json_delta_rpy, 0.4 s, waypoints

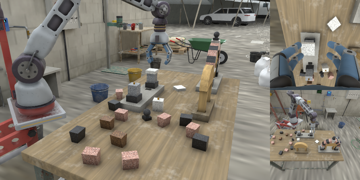R 899 -176 174, 1 0 -100, 55 -83 1, 71, tips 18 -45 147, 18 43 147, -18 43 147, -18 -43 146. Base. Camera 174 -1028 423, 52 78 -35, 83 -56 0

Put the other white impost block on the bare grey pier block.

{"arm": {"position": {"x": 78.1, "y": -32.1, "z": -21.4}, "rotation": {"roll": -0.1, "pitch": 0.3, "yaw": 21.8}, "grip": 0.58, "thumb": {"thumb_x": 0.0, "thumb_y": -1.0, "thumb_z": 0.0}, "index": {"index_x": 0.0, "index_y": 1.9, "index_z": 0.0}, "middle": {"middle_x": 0.0, "middle_y": 2.1, "middle_z": -0.1}, "ring": {"ring_x": 0.0, "ring_y": -2.0, "ring_z": -0.1}}, "base": {"forward": 0.1, "left": 0.1, "turn_left": 0.0}}
